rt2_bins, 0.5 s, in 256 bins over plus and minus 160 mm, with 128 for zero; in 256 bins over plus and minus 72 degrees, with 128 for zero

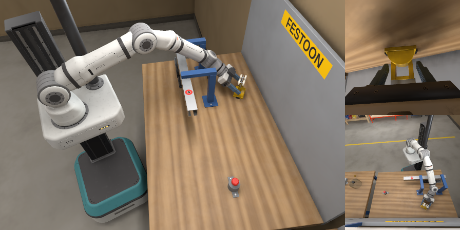R 235 809 846, 62 51 -60, -64 77 0, 67. Base. Camera 871 164 1714, -58 23 -78, 45 89 -6

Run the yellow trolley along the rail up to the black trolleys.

0 128 128 128 128 128 129 166 128 128 128
